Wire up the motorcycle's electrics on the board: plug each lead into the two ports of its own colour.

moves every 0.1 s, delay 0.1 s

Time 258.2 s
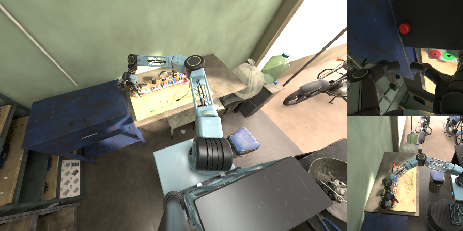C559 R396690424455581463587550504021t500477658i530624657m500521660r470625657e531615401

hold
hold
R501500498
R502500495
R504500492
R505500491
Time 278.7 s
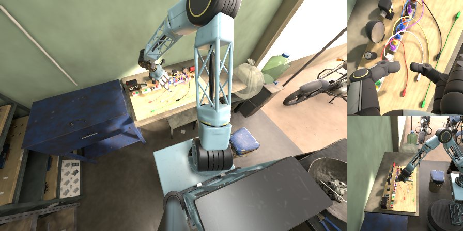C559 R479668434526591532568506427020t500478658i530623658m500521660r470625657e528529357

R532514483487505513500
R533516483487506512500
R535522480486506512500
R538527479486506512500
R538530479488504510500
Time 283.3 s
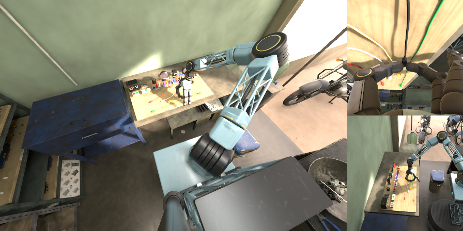C559 R514702420468591474558497418004t500484658i530605671m500511660r470607670e602573369

R503509506i500493503r500492505
Ri500494503r500494503
R500501501500500499500
hold
Ri500494503r500498500
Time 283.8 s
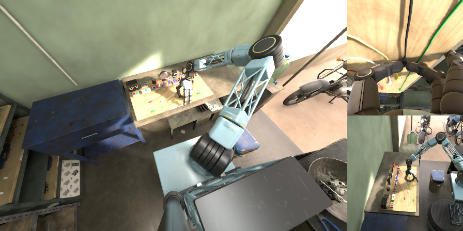C559 R515705422470591473559496420004t500484658i530601674m500511660r470597676e601576372

R500500500t500505497i500496502m500493496r500499500
Rt500501499i500499500m500499499r500501500
Rt500499500i500501500m500501500
Ri500500501r500501500
Rt500498500i500499501m500501500
Rt500498500i500499500m500502500
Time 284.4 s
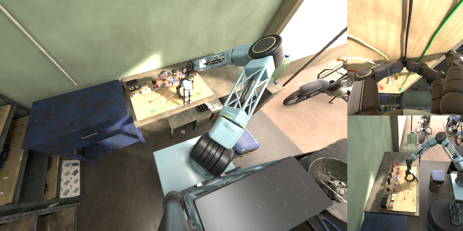C559 R515705422470591473559496420005t500484658i530602673m500512660r470598675e601576372

Rt500495500i500498500m500505500
Rt500493500i500506497m500508500r500512493
Rt500495500i500508495r500516490
Ri500519487r500516490
Ri500514490r500516489
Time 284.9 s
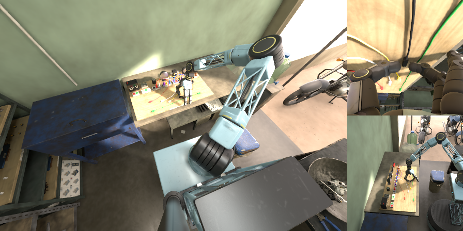C559 R515705422469591473560496420018t500478658i530607671m500519660r470606671e601576372

Ri500513490r500513490
Ri500506494
Ri500504496
Rr500505496
hold
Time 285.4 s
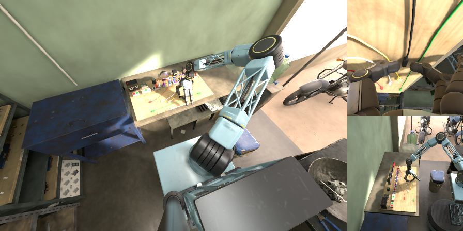C559 R515705422469591473560496420021t500477658i530623658m500521661r470621661e601576372

Rr500504496
R500500500500501501500r500501499
R501501500500504502500
R503502500499507502500
R504502500499509503500
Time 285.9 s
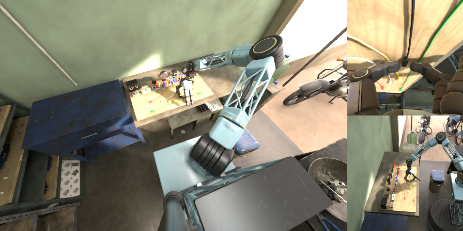C559 R515706422468591474558497418021t500476658i530624657m500521661r470625657e602576371

R503503500499509503500
R502505500500506503500
R500507499500503501500
R500506500
R500506499
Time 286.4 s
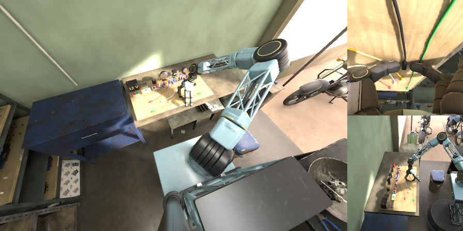C559 R516708422461589478547499412021t500477658i530624657m500521660r470625657e607578369

hold
hold
Rt500502501m500498500
Rt500504501m500495500
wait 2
Rm500496501
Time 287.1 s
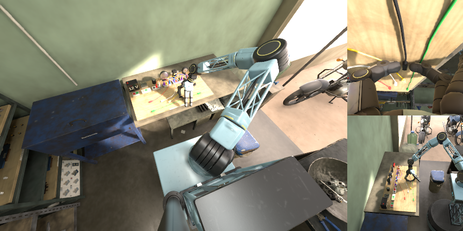C559 R516708423461589478547499412017t500478657i530624657m500518659r470625657e607578369

Rt500503501m500496501
Rm500496501
Rt500504501m500495500
Rm500495500
Rt500504501m500495500
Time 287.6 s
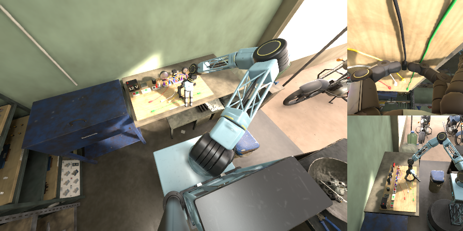C559 R516708423461589478547499412012t500479657i530624657m500515660r470625657e607578369

Rt500501500m500498499
Rt500507496i500496504m500487492r500496504
R501506498t500514492i500493506m500477484r500493506
Rt500518490i500493506m500474481r500493506
R502502498t500516492i500492506m500475483r500492506
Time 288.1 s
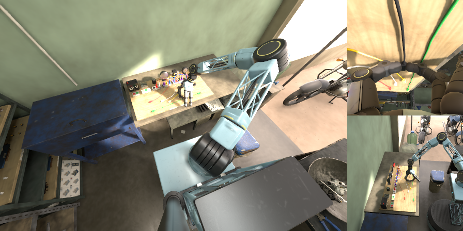C559 R516708423461589478547499412006t500481656i530622660m500510658r470622660e607578369

R502498498t500517492i500492506m500474483r500492506
R501493499i500492506r500492506
R500485500i500492505m500474482r500492505e507499494
R499482500t500512494i500492505m500478486r500492505e510501493
R500485500t500509496i500492505m500483490r500492505e507499494
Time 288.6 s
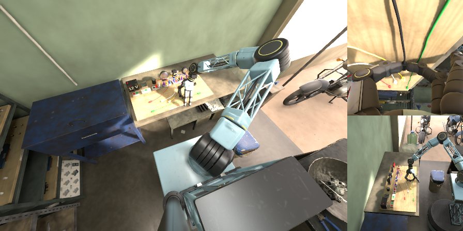C559 R516705422461589478547498412005t500482656i530610668m500511659r470610668e608577367

R500491500i500492505r500492505e502497497
R499496500t500511494i500492505m500480487r500492504e501499499
Rt500513493i500495503m500478485r500496502
R500500500t500515492m500475482r500498501
Rt500516491i500500499m500473480r500498501
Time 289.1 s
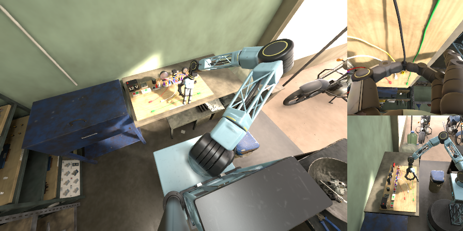C559 R516700422461589478547498412006t500482656i530599675m500511660r470598675e610577366

R500497500
R500491500i500500499
R499481500i500497501
R497467501
R494456502e501482488
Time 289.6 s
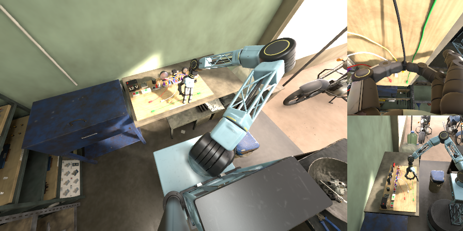C559 R516696422461589478547498412005t500482656i530598675m500511660r470597676e610575364

R491447503t500514492i500498501m500475482r500499500e504486488
R487442505t500516491m500473480
R482441507501499500500r500499500e491478493
R476444509504499497500r500499500e488481497
R470448511509498493500e476473499
